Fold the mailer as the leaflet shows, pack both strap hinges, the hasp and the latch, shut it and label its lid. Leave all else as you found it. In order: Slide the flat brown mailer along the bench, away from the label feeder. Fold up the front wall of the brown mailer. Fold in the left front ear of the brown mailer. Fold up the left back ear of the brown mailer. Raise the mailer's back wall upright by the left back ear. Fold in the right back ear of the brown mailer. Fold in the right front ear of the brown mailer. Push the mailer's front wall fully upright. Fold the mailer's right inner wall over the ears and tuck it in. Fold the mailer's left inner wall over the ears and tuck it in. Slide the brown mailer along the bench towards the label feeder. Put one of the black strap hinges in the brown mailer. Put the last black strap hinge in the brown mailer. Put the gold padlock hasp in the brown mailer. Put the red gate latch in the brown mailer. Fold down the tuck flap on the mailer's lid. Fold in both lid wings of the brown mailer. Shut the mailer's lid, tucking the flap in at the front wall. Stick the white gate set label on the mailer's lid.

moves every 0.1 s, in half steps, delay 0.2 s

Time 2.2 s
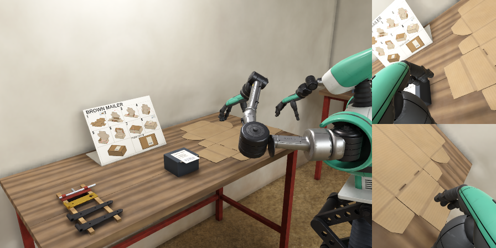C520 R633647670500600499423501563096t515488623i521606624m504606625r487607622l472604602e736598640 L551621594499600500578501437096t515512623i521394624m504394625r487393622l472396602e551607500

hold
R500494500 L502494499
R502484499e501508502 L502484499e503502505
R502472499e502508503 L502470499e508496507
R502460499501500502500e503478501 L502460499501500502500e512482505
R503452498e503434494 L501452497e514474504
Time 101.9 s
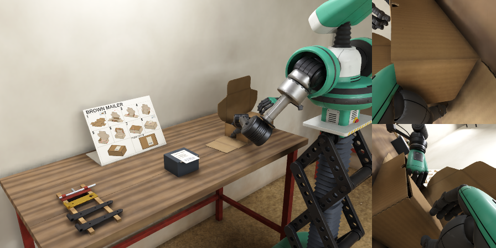C520 R611656708432573501439444444028t516530622i520572625m504574624r488580622l473582609e722610680 L561671676452573550431504428000t518466625i524454624m505451623r488449620l473452609e565620553

Ri502513501
Ri502506500
hold
hold
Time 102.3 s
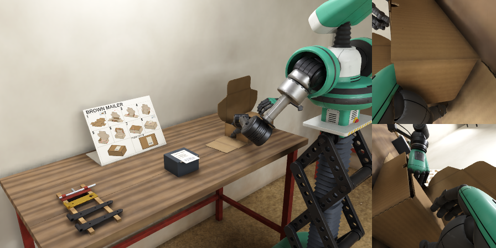C520 R610656708432573501439444444050t515516625i521583625m504579625r488580622l473582609e722610680 L561671676452573550431504428000t518466625i524454624m505451623r488449620l473452609e565620553

R486504499503500496500t500496500i500502500m500504500r500503500l499503500
R476502493504500495500i500501500
R472502491504500495500l500502500
R475502491504500495500i500498501
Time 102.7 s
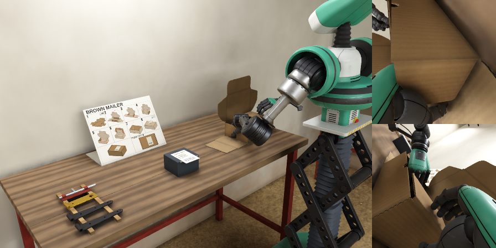C520 R609657707433574502438445443056t515513625i522586625m504581625r488582622l473584609e721610680 L561671676452573550431504428000t518466625i524454624m505451623r488449620l473452609e565620553

R483502498504500495500i500497501
hold
Ri500497500
Ri500496500
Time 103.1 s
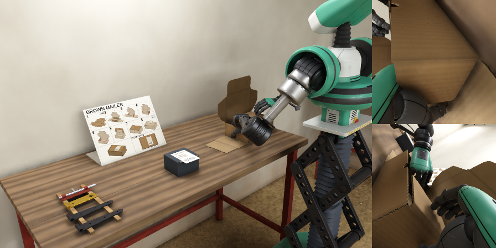C520 R606656706435576504437449442058t515511625i521585626m504583625r488583622l473585609e720610681 L561671676452573550431504428000t518466625i524454624m505451623r488449620l473452609e565620553

R495504503501500497500
R489510501509500488500e499482514
R485516497518500479500i499496499
R483518498523502476500
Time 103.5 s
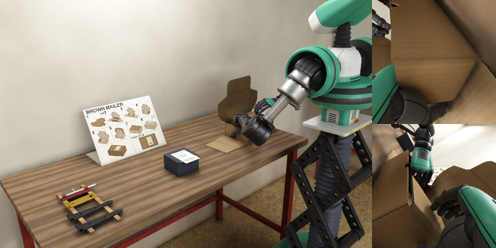C520 R606657706436577505436450441058t515511625i521584626m504583625r488583622l473585609e720609682 L561671676452573550431504428000t518466625i524454624m505451623r488449620l473452609e565620553

R483520498525502475500
R483526498526500476500
R482534501525500479500i501499500
R485544502517502486500i501500500
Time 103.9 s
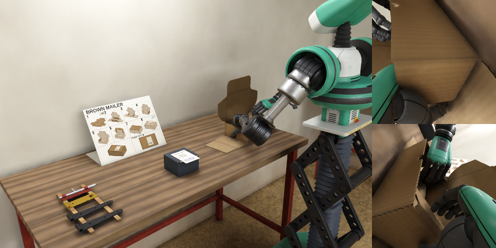C520 R603660705450584519429473435056t515511625i520581625m504583625r488583622l473585609e718604686 L561671676452573550431504428000t518466625i524454624m505451623r488449620l473452609e565620553

R489548501507500492500
R494534501
Rt501501500i500500501
hold
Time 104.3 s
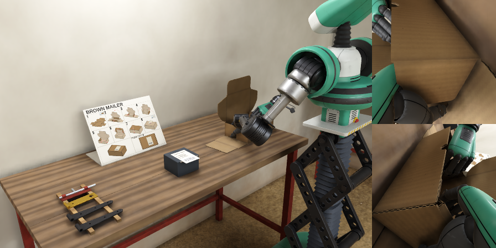C520 R602669705458586528427486433057t514510625i521582625m504583625r488583622l473585609e714604688 L561671676452573550431504428000t518466625i524454624m505451623r488449620l473452609e565620553

R494506501
hold
Ri500501500m500497500r500497500l500497500
R497504502m500495500r500495500l500495500
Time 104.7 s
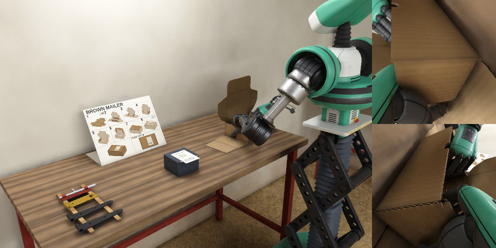C520 R602669705458586528428486432058t515511625i521584626m504583625r488583622l473585609e713604688 L561671676452573550431504428000t518466625i524454624m505451623r488449620l473452609e565620553

R497504504m500495500r500495500l500495500
Rt500508500i500496500m500499500r500498500l500498500
R498504505t502526496i500487499m500495499
R499504507t503540489i499479497m501490497
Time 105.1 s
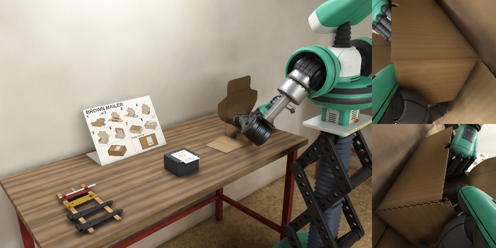C520 R602669705458586528428486432057t515511625i521585626m504580626r488578622l473580609e714604688 L561671676452573550431504428000t518466625i524454624m505451623r488449620l473452609e565620553

R497502504t504540487i499479496m501489497
R495500498500500500500t504540484i499479495m500487497r500499500l500499500
R491498496t504535485i500485496m500488498r500493500l500493500
Ri500485496m500490499r500488500l500488500
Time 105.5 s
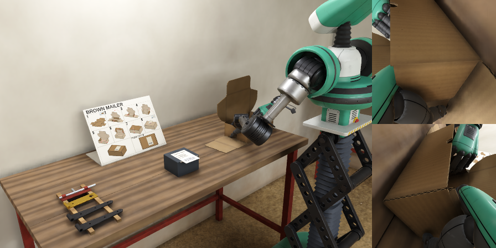C520 R604670708458586529427487433024t515530622i520567624m505570623r488578622l473580609e714604688 L561671676452573549431503428000t518467625i524455624m505452623r488449620l473452609e565619553

R490498494t505534485i500485495m500492499r500488500l500488500
R491498496
R491498496t505533484m500493498
R491496496
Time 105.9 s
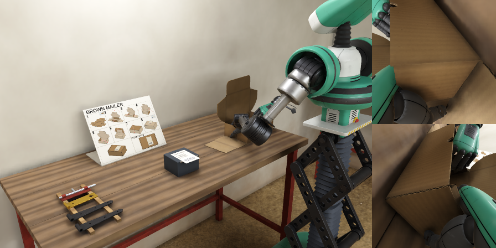C520 R605670708459586529427487433014t515534622i521562623m504563623r488566622l473568609e715604688 L561671676452573549431503428000t518467625i524455624m505452623r488449620l473452609e565619553

R491496496m500493497
R492498498t505531485i499488496
R492498498m500492497
R493496499t505534484i499484495m501488496r500498500l499498500
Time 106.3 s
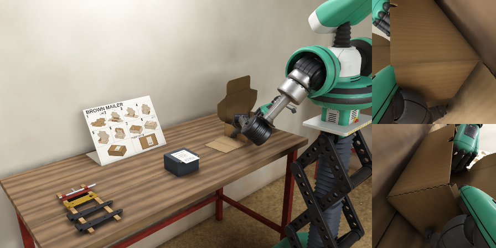C520 R605670708459586529427487433012t515535622i521562623m504563624r488565622l473566609e715604688 L561671676452573549431503428000t518467625i524455624m505452623r488449620l473452609e565619553

R496496500i500483494r500495500l499495500
Rm501488495
R496496500m500488494r500493498
R497496502i499486494r500493497l501497499
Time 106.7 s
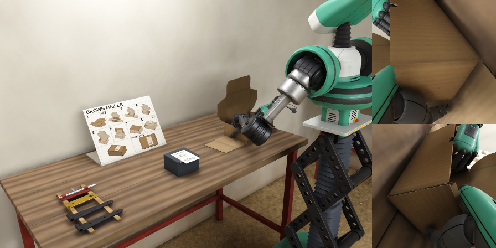C520 R606670709459586529427488433008t514537622i521560624m505561624r488563622l472563609e715604688 L561671676452573549431504428000t518467625i524455624m505452623r488449620l473452609e565619553

R497496504
R498496505
R501496506
hold
hold
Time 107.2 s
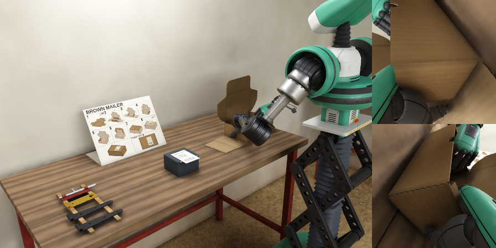C520 R606670709459587529427488433007t515538622i521559624m504560624r487561622l472562609e715604688 L561671676452573550431504428000t518467625i524455624m505452623r488449620l473452609e565620553

L493526495t500480493i496506497
Rt506531484m501488494l500498500 L492516493t500493498i499502499
L493504495497500502500t500501500i501500500m500499500l500499500
R500496504500500504500 L494490494496500500500t500502500i501500500m500499500r500498500
R501500502504500503500t505530484i499487495m500487493l500497499e504494503 L494474490491500496500t500502500i501499500m500498500r500497500l500498500
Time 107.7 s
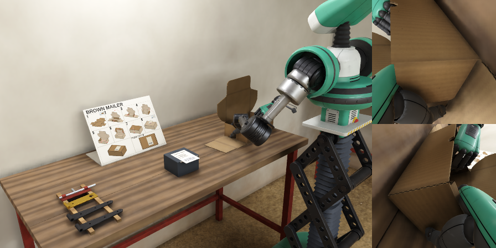C520 R606671709459587529427488433007t515538622i521559624m504560624r487561622l472563609e716603688 L561671675452573549431503428000t517466625i523453624m505451623r488449620l473452609e564619553

R501504497507500501500 L495460487484500488500t500502500i500499500m500497500r500496500l500498500
R501506497510502501500t505530484i499485494m500485492r501494498 L495454482479500482500t499504500i501491501m500492501r500493501l500492500
R501510497511502499500 L493448479477500479500t498509499i500483501m500486502r500490501l500483499
R502514499512500498500 L488436475477498479500t498514499i499480501m500485502r500485501l500478499
